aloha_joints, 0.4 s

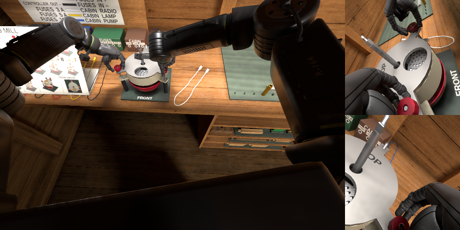R joints 98 14 -118 84 60 -65 100, 612 -46 983, 0 0 -100, 96 -29 0, 30, tips 13 17 105, 20 60 106, 5 60 105, -8 34 55, -18 33 47. L joints 83 28 -95 50 121 -57 -59, 655 154 983, 0 2 -100, -34 94 2, 28, tips 18 -18 104, 22 -61 106, 3 -57 105, -8 -34 48, -18 -34 43. Torso joints 792. Base. Camera 122 -8 1445, 49 -8 -87, -15 -99 0
[1.454, 0.484, -1.664, 0.872, 2.120, -1.001, -1.035, 0.34, 0.018, -0.018, 0.104, 0.022, -0.061, 0.106, 0.003, -0.057, 0.105, -0.008, -0.034, 0.048, -0.018, -0.034, 0.043, 1.708, 0.248, -2.064, 1.459, 1.056, -1.141, 1.737, 0.37, 0.013, 0.017, 0.105, 0.020, 0.060, 0.106, 0.005, 0.060, 0.105, -0.008, 0.034, 0.055, -0.018, 0.033, 0.047, 0.792, 0.000, 0.000, 0.000]

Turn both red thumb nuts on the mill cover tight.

[1.611, 0.597, -1.947, 1.237, 1.828, -0.608, -0.178, 0.35, 0.015, -0.019, 0.104, 0.021, -0.061, 0.106, 0.004, -0.059, 0.105, -0.008, -0.034, 0.052, -0.018, -0.034, 0.045, 1.725, 0.378, -2.082, 1.527, 1.053, -0.796, 1.273, 0.36, 0.013, 0.019, 0.105, 0.020, 0.060, 0.106, 0.006, 0.060, 0.105, -0.008, 0.034, 0.054, -0.018, 0.033, 0.048, 0.791, 0.000, 0.000, 0.000]
